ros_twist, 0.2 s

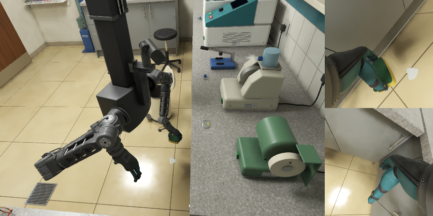R 233 -417 853, -34 -1 -94, 94 -1 -34, 96, tips 15 -12 123, 21 106 124, 4 106 125, -13 107 122. L 139 314 226, -7 10 -99, -100 -1 7, 79, tips 15 1 124, 21 -93 125, 4 -92 125, -13 -89 121. Base. Camera 665 -821 1663, -36 67 -65, 91 41 -8

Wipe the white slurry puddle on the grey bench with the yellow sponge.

right_twist: {linear: {x: 0.000, y: 0.000, z: 0.000}, angular: {x: 0.00, y: 0.00, z: 0.00}}
right_gripper: {position: 0.096}
right_thumb: {thumb_x: 0.000, thumb_y: 0.000, thumb_z: 0.000}
right_index: {index_x: 0.000, index_y: 0.000, index_z: 0.000}
right_middle: {middle_x: 0.000, middle_y: 0.000, middle_z: 0.000}
right_ring: {ring_x: 0.000, ring_y: 0.000, ring_z: 0.000}
left_twist: {linear: {x: 0.012, y: -0.002, z: -0.239}, angular: {x: 0.00, y: 0.00, z: 0.00}}
left_gripper: {position: 0.063}
left_thumb: {thumb_x: 0.000, thumb_y: 0.000, thumb_z: 0.000}
left_index: {index_x: 0.000, index_y: 0.000, index_z: 0.000}
left_middle: {middle_x: 0.000, middle_y: 0.000, middle_z: 0.000}
left_ring: {ring_x: 0.000, ring_y: 0.000, ring_z: 0.000}
cmd_vel: {linear: {x: 0.000, y: 0.000}, angular: {z: 0.00}}
